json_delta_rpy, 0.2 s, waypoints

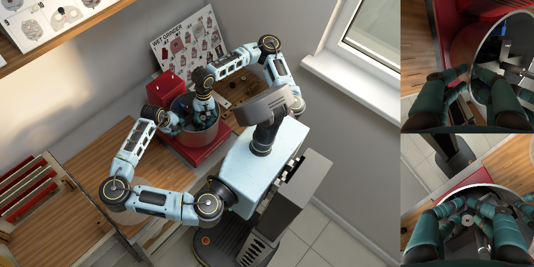R 347 -99 225, -15 12 -98, 63 78 0, 4, tips 19 -13 128, 19 8 127, -19 19 130, -19 -18 131. L 420 -10 212, -4 -46 -89, -9 -88 46, 0, tips 19 8 131, 19 -6 130, -19 -6 130, -19 8 130. Base. Camera -90 482 1311, 32 -41 -85, -78 -63 1

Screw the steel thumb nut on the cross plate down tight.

{"right": {"position": {"x": 1.6, "y": 2.3, "z": -0.5}, "rotation": {"roll": 0.0, "pitch": 0.1, "yaw": -9.0}, "grip": 0.26, "thumb": {"thumb_x": 0.0, "thumb_y": -11.0, "thumb_z": 3.0}, "index": {"index_x": 0.0, "index_y": 16.0, "index_z": 4.0}, "middle": {"middle_x": 0.0, "middle_y": 4.0, "middle_z": 1.0}, "ring": {"ring_x": 0.0, "ring_y": -5.0, "ring_z": 1.0}}, "left": {"position": {"x": 0.4, "y": 1.3, "z": 1.5}, "rotation": {"roll": -0.4, "pitch": 0.0, "yaw": 0.1}, "thumb": {"thumb_x": -0.4, "thumb_y": -19.7, "thumb_z": -11.8}, "index": {"index_x": -1.0, "index_y": 25.8, "index_z": -15.9}, "middle": {"middle_x": -1.0, "middle_y": 24.8, "middle_z": -15.8}, "ring": {"ring_x": -1.0, "ring_y": -31.6, "ring_z": -23.8}}}
